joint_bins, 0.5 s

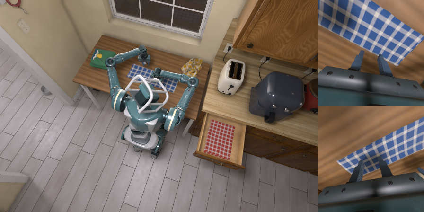R joints 108 11 -99 103 -88 76 -76, 416 47 936, 23 9 -97, 19 97 13, 39. L joints 105 40 -104 81 -77 82 -125, 550 219 934, 6 -8 -100, -26 96 -9, 39. Torso joints 313. Base. Camera -411 -260 2278, 40 14 -91, 36 -93 2

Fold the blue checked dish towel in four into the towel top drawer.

112 78 121 67 128 132 87 92 108 72 129 69 132 142 86 89 128 128 128 128
